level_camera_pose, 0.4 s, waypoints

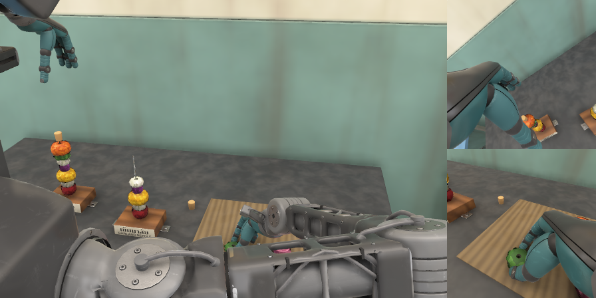R 19 666 824, -50 87 2, 3 -1 100, 20, tips 16 21 125, 15 70 126, 6 43 74, -10 40 66. L -371 267 946, 0 100 0, -21 0 -98, 96, tips 15 12 123, 21 -106 124, 4 -106 125, -13 -107 122. Base. Camera 681, -1 44 90, 100 1 0
R505666456450587502503499600020t500500500i500500500m500500500r500500500 L407567486500600500479500402096t500500500i500500500m500500500r500500500 B500500500

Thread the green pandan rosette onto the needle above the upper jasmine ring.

R504663456450587502503499600005t500506499i501492498m500500495r500500496
